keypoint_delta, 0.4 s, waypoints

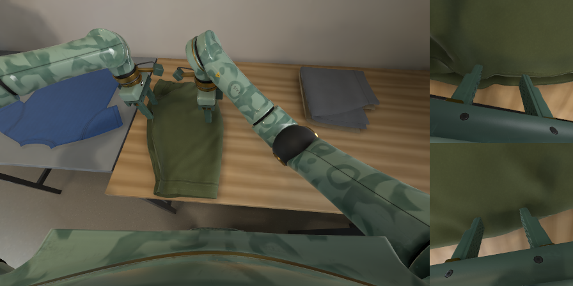R -20 435 366, 1 100 2, 6 -2 100, 54. L -219 434 380, 14 99 0, -6 1 -100, 55. Base. Camera 1270, 0 87 49, 100 0 0

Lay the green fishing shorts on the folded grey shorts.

R497504500501499496501502496 L501506501501499498501500498 B500500500
